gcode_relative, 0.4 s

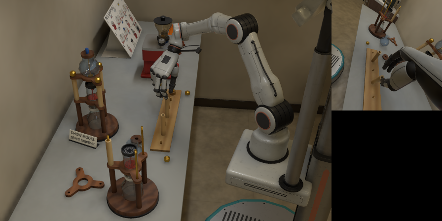R 584 -173 164, 0 1 -100, 24 97 1, 34, tips 21 39 177, 34 94 178, 9 94 178, -14 57 94, -31 55 84. Base. Camera -57 1322 1244, 32 -74 -59, -92 -39 -1

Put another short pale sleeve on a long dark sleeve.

G91 G1 X0.5 Y-6.5 Z-6.1 A-0.3 B-0.2 C0.0 S33.7
